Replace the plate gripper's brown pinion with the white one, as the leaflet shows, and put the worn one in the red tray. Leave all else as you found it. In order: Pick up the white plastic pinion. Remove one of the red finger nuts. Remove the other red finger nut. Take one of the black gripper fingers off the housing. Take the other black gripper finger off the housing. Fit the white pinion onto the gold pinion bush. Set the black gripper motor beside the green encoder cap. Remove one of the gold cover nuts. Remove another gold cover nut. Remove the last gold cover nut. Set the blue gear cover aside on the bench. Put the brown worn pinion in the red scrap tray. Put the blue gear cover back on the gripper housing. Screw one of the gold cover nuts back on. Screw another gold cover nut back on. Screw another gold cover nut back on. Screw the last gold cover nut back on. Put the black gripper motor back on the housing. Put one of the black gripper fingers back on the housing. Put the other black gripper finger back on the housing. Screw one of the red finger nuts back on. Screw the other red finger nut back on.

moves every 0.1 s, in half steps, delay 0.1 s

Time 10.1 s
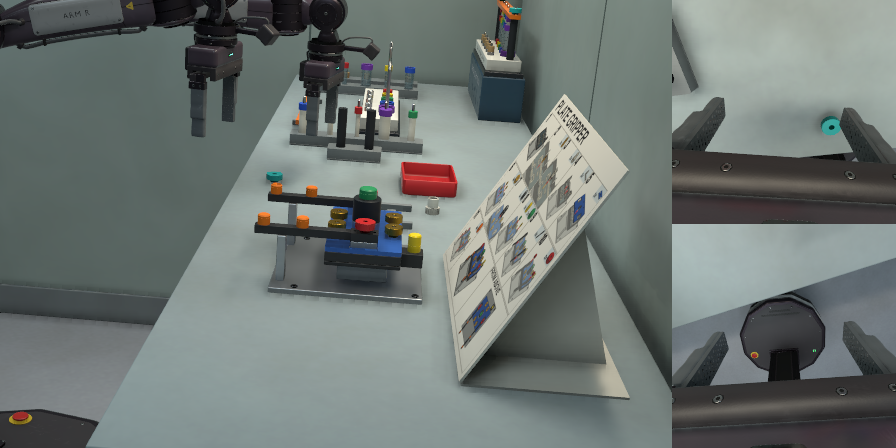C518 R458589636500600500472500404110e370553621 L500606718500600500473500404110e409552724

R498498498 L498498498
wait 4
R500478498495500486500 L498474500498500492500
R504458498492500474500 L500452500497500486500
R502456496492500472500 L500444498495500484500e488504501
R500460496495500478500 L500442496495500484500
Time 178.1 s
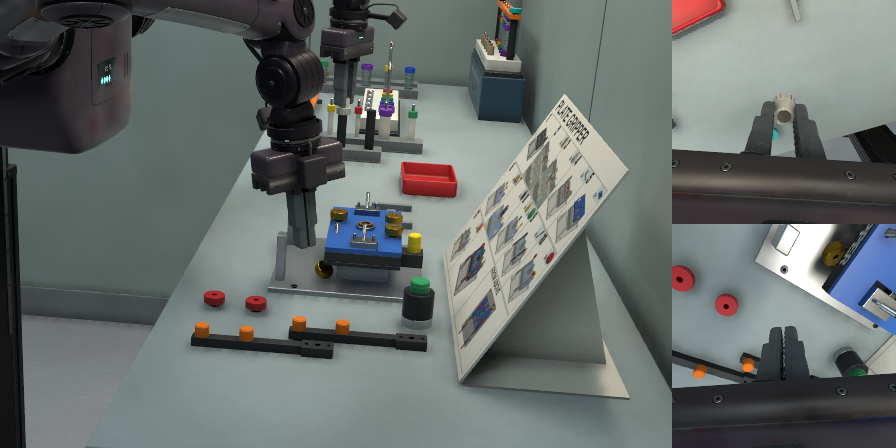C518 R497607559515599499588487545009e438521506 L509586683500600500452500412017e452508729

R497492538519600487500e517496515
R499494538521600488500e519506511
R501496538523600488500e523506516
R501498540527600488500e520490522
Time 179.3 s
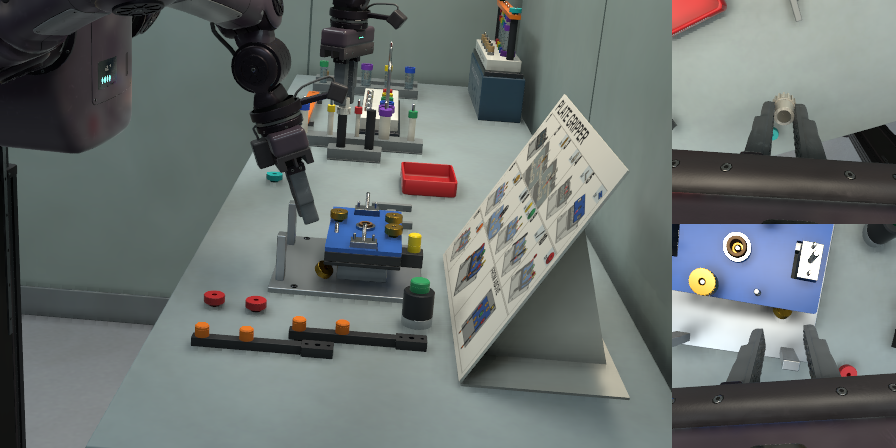C518 R498605579534594498519491402036e448518516 L509586683500600500452500412017e452508729

R502516500502504500464
R506532500504510500500
R506538500506512500500
R506536500506512498500
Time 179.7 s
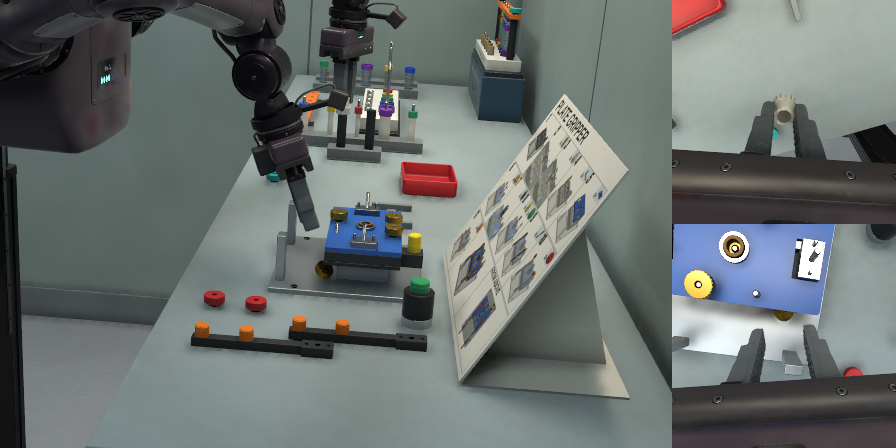C518 R498609580534594498515493401034e449521516 L509586683500600500452500412017e451508729

R506534500506512498500
R506532500506510500500
R504526500506510500500
R502518500506510498500
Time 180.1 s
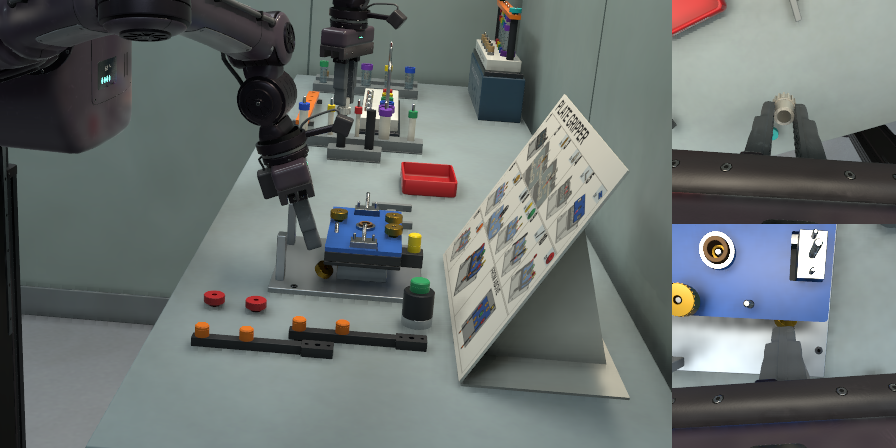C518 R500616580534594500507497400000e452526516 L509586683500600500452500412017e451508729

R500510500504508498500
hold
hold
hold
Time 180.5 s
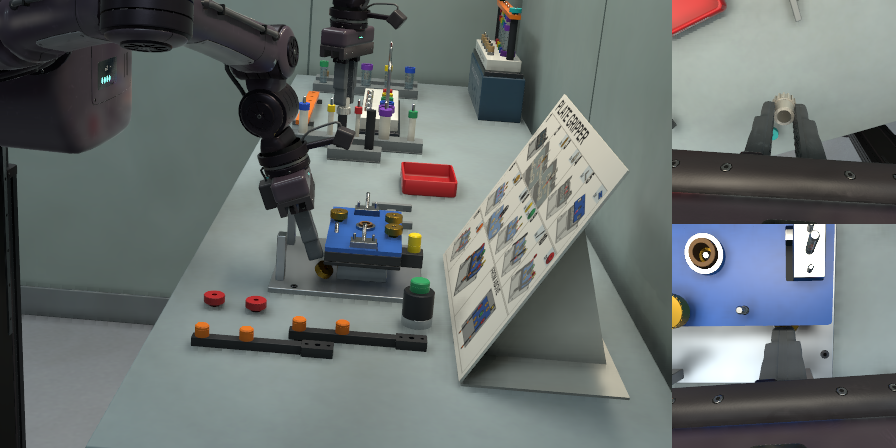C518 R501619580534594500501500400000e452528516 L509586683500600500452500412017e451508729

R500502498
R500504498e502498502
R500506498e504500504
R500506498e504500504
R498504500e502502500
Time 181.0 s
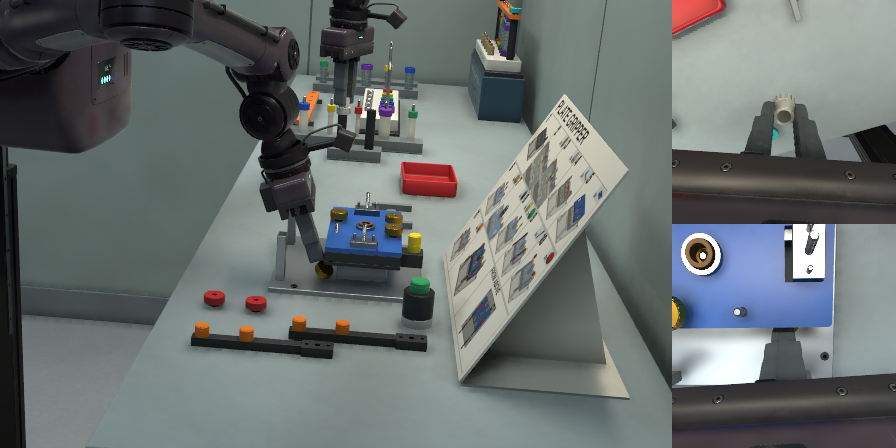C518 R501620580534594500501500400000e452528516 L509586683500600500452500412017e451508729

hold
R494500502
R494500504
R494502506
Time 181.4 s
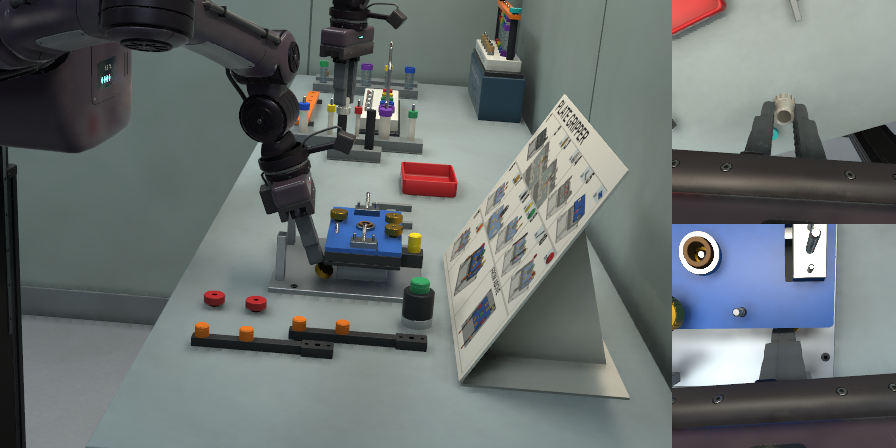C518 R501621580534594500501500400000e453528516 L509586683500600500452500412017e452508729

R494502506
R492502503
R492502501
R494500502
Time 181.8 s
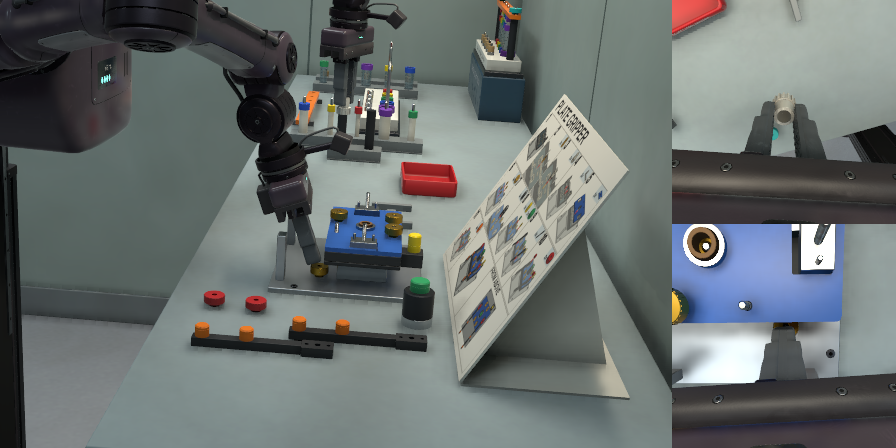C518 R500622581534594500501500400000e453528517 L509586683500600500452500412017e452508729

R494498502
R494492500
R496488500
R496492498
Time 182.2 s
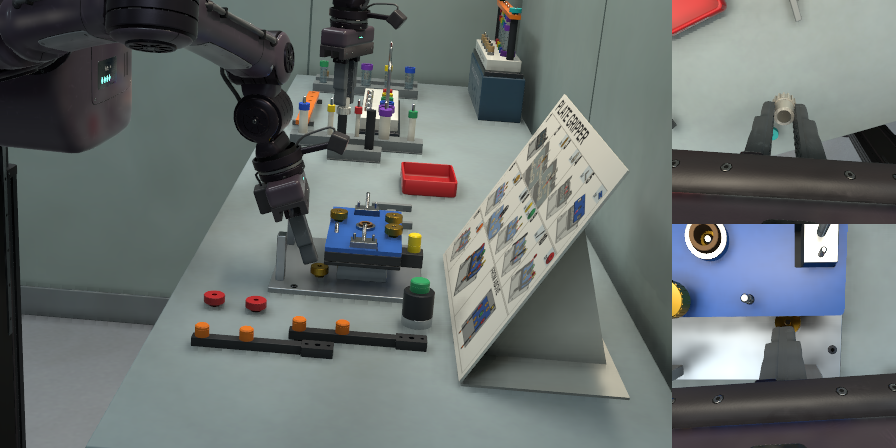C518 R499621582534594500501500400000e453528517 L509586683500600500452500412017e452508729

R496496498
hold
hold
R502498498500500500536
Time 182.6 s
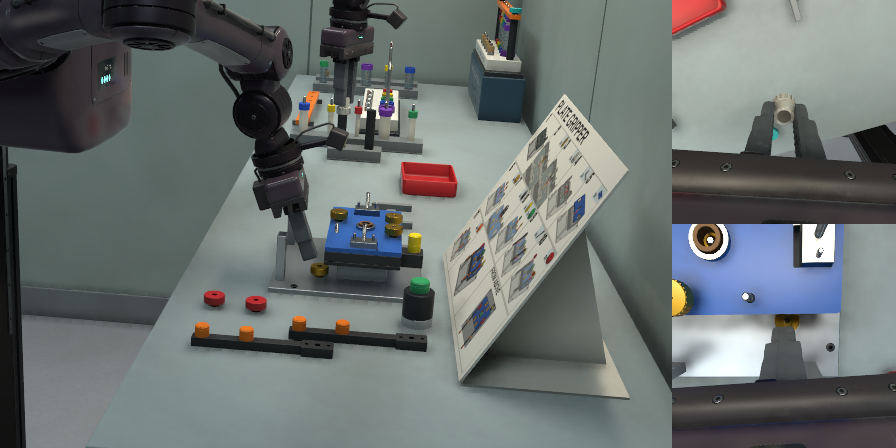C518 R499620582534594500501500400000e453527517 L509586683500600500452500412017e452508729

R506498496
R506500494
R504500494
hold
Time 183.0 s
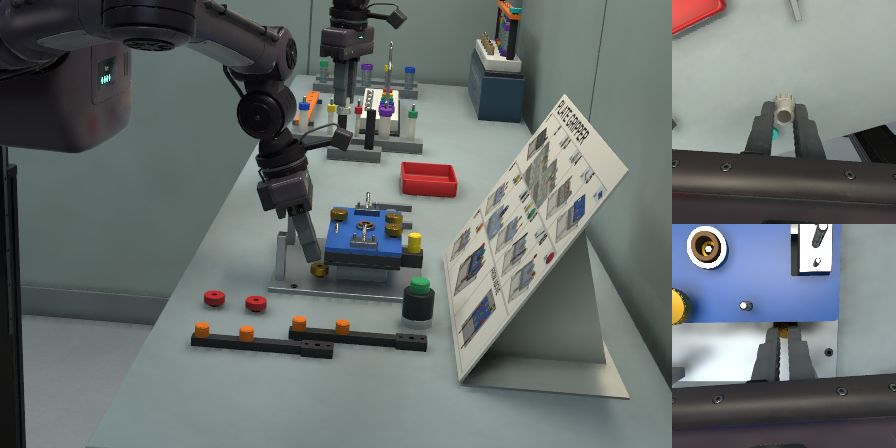C518 R501620581534594500501500400015e453527517 L509586683500600500452500412017e452508729

R498500498
hold
hold
hold
R500506498
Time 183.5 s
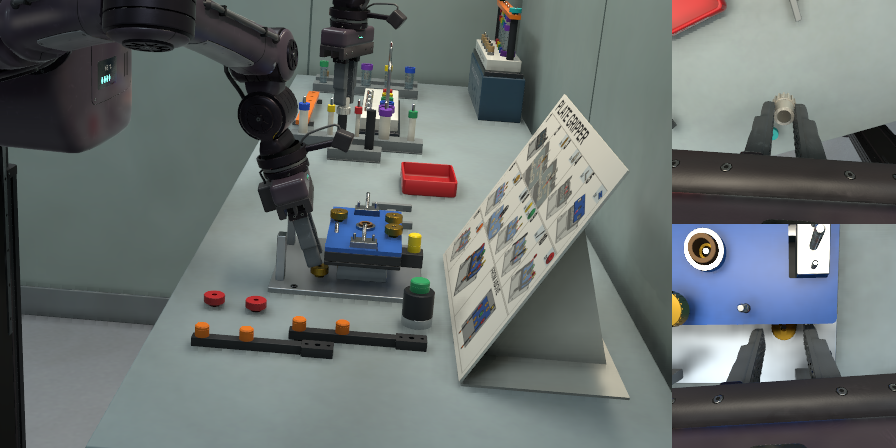C518 R501620581534594500501500400036e453528516 L509586683500600500452500412017e452508729

R504516498
R504518500
R504514500
R502510500
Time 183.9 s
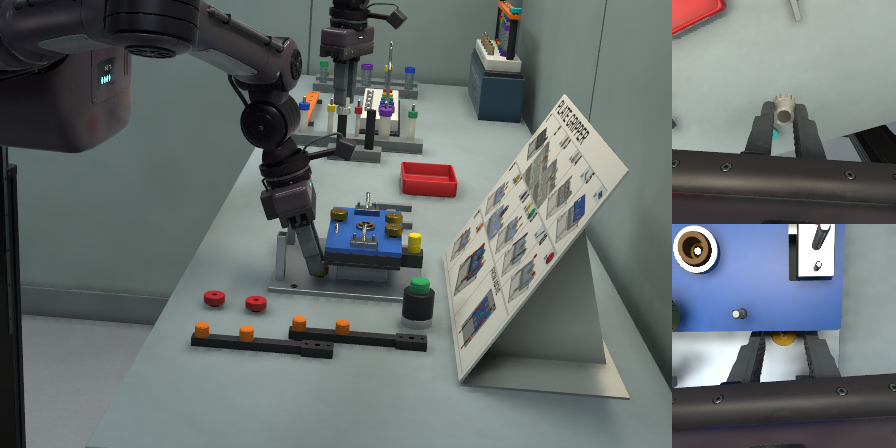C518 R502624581534594500501500400036e454529517 L509586683500600500452500412017e452508729

R500506498
R498502498
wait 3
R498500500500500500464
hold
hold
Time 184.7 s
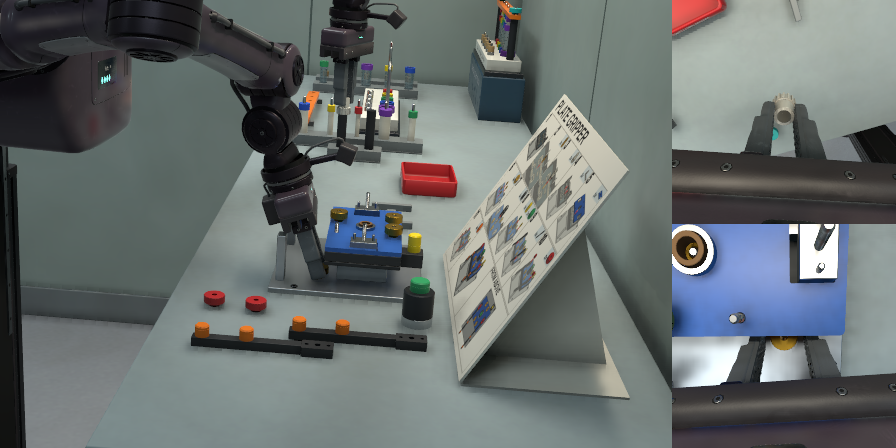C518 R502625581534594500501500400036e454530517 L509586683500600500452500412017e452508729

R498498498
hold
hold
R496498500
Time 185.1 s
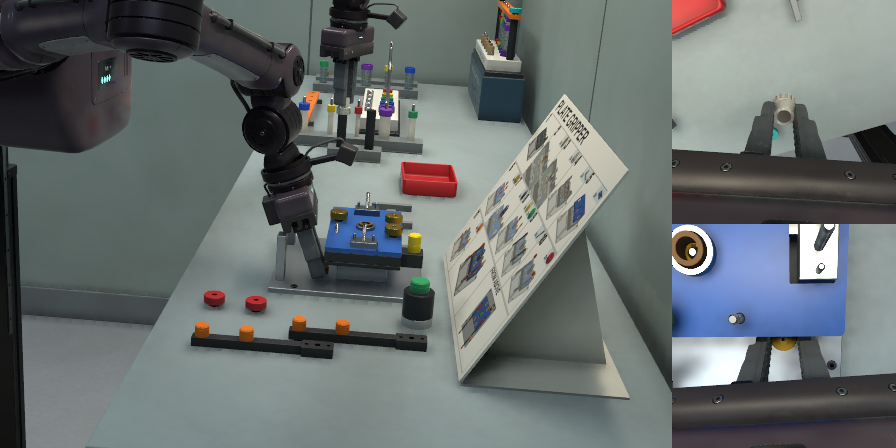C518 R502625581534594500501500400024e454530517 L509586683500600500452500412017e452508729

R494494500
R492490499
R488486499
R484480499e492486495
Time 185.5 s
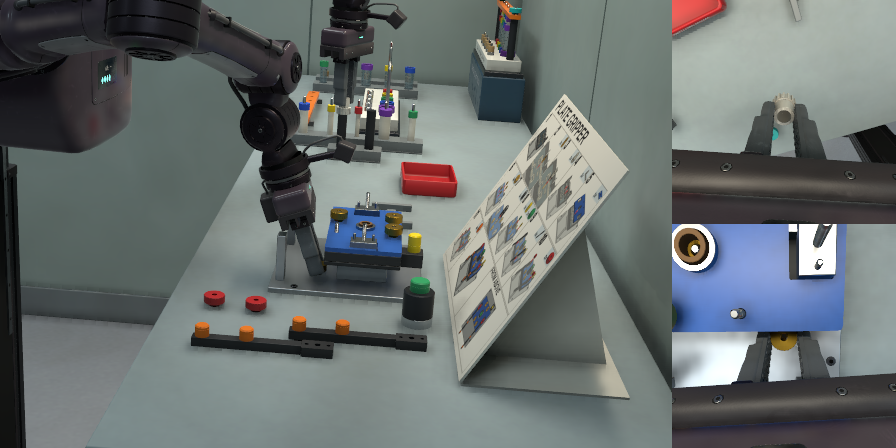C518 R501624581534594500501500400024e454530517 L509586683500600500452500412017e452508729

R482472499e490482495
R484468497e488484493
R487470485e481488485
R488474471e470492472
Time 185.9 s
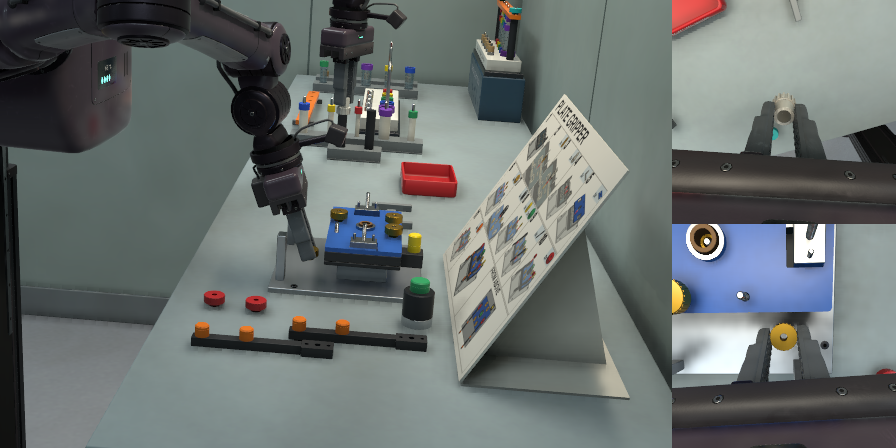C518 R498618580534594500501500400024e451527515 L509586683500600500452500412017e452508729

R492480451e459498463
R493488433e447506454
R494498423e440514449
R492506423e439520453
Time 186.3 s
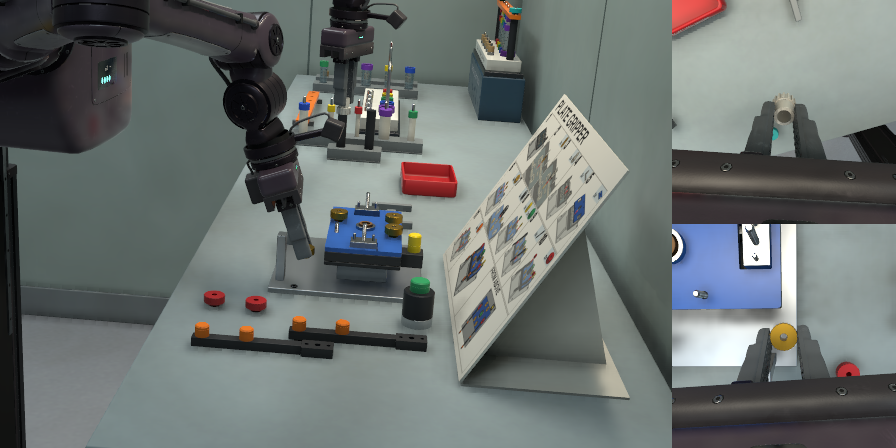C518 R497615568534594500501500400024e442526507 L509586683500600500452500412017e451508729

R493518427e445524462
R495526437e454524470
R495530456
R498530474
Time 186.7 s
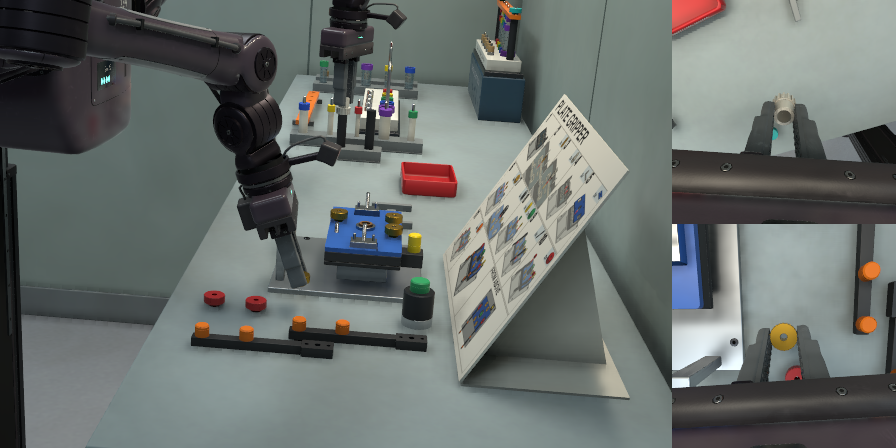C518 R496619553534594501501500400024e429531498 L509586682500600500452500412017e451509729

R499520488
hold
hold
hold
hold
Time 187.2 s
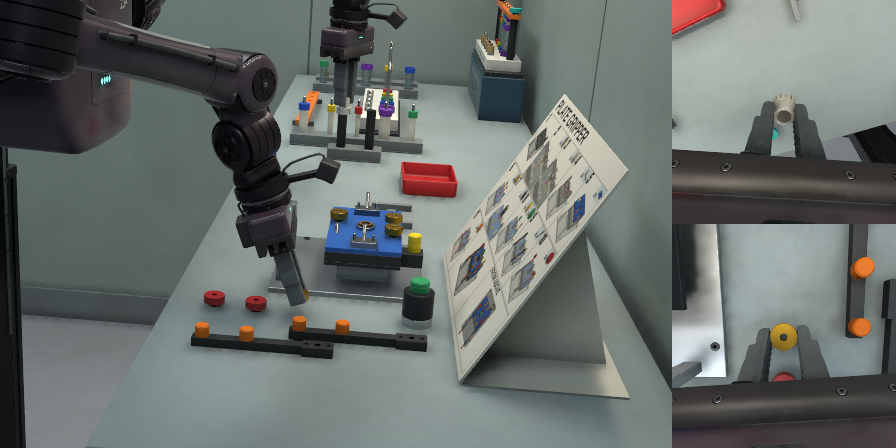C518 R496623551534594500501500400024e427534497 L509586682500600500452500412017e452508729

hold
R498498502
hold
R498498502
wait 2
R498508500
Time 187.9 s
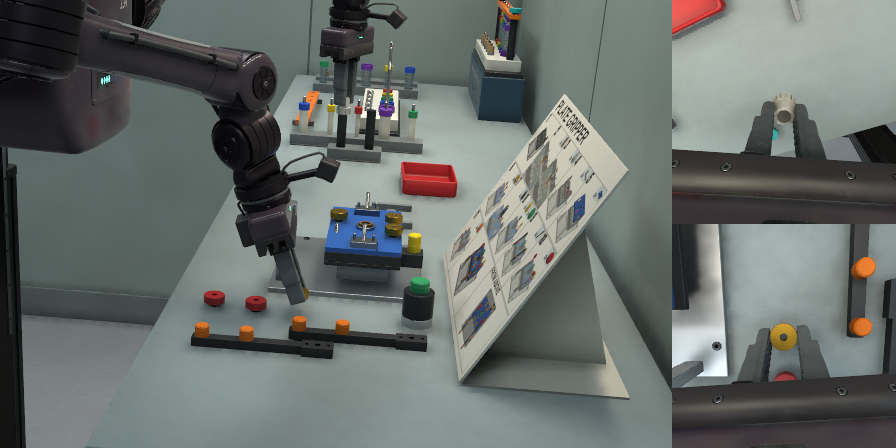C518 R496623551534594500501500400024e428533497 L509586682500600500452500412017e451508729

R498518500
R498518500
R500510500
R500506500
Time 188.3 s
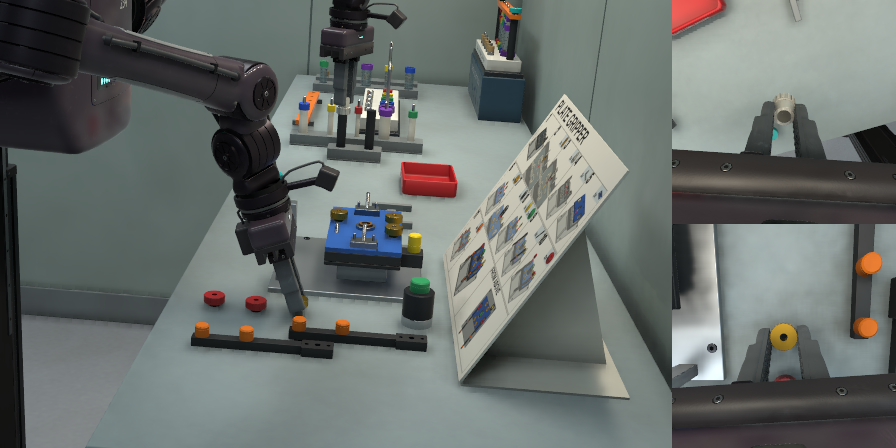C518 R496626551534594500501500400024e429535497 L509586682500600500452500412017e451508729

R498504500
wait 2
R498498500500500500515
R498498500500500500512
hold
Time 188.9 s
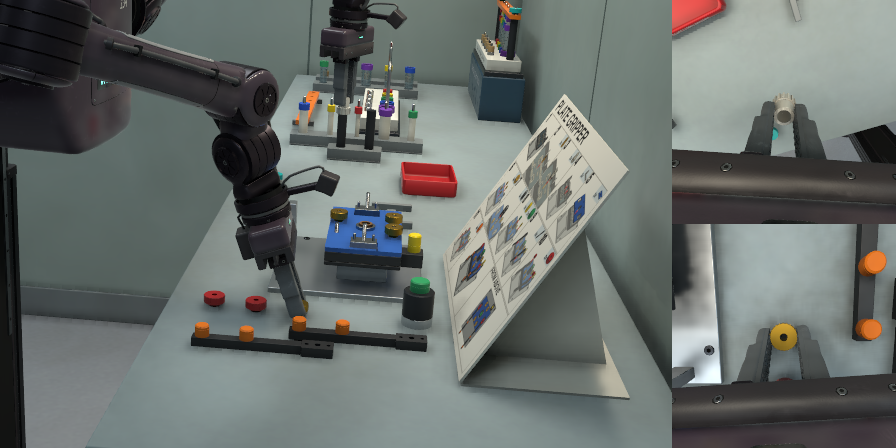C518 R496627551534594500501500400024e429535497 L509586682500600500452500412017e451508729

hold
hold
hold
hold
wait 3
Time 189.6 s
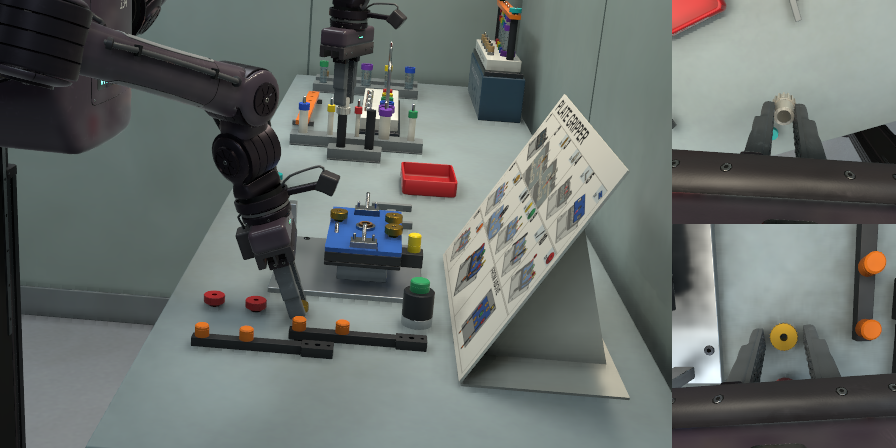C518 R496627551534594500501500400036e429535497 L509586682500600500452500412017e451508729

R498496500
R496474500499498508500
R494448504501496518500
R497430518500496522500e532454526
R501422534498496524500
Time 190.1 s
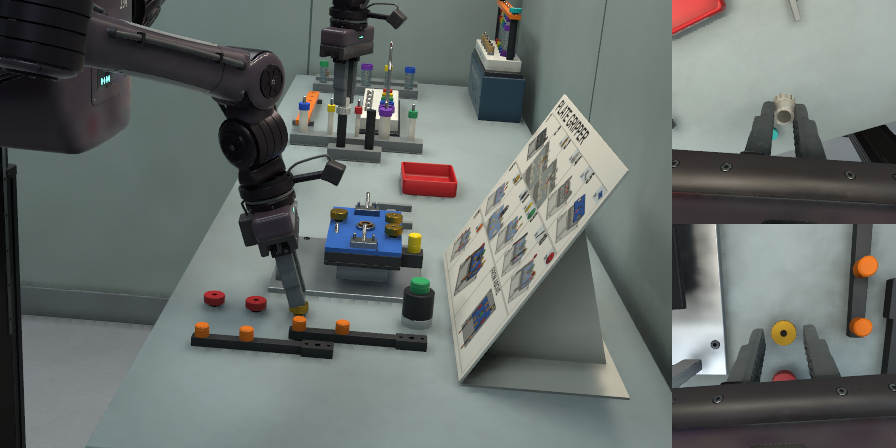C518 R496621551528596501503500400036e430532498 L509586682500600500452500412017e451508729

R510428555498494524500
R516444575498494524500e575438576
R517462588498494524500e579440592
R519472592498494522500e573450600
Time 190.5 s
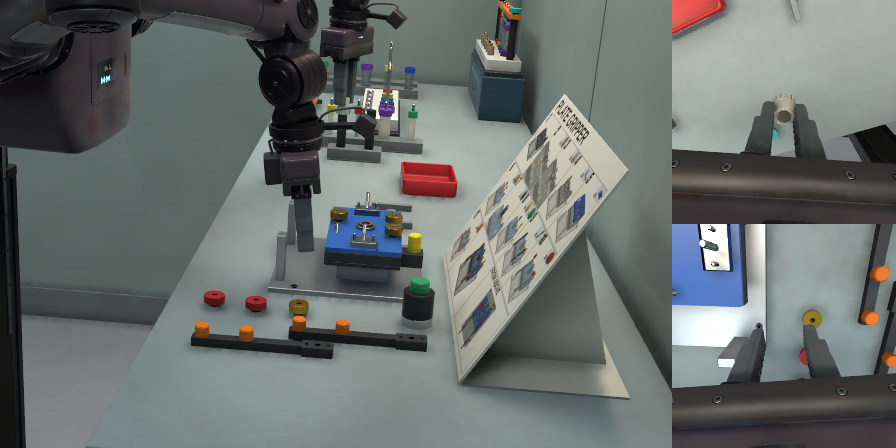C518 R498607563510599501507500400036e442520510 L509586682500600500452500412017e452508729

R523484594501494512500e561468593
R525490592500494504500e552486582
R525498592500494500500e548500580
R525506588502494498500e542508577
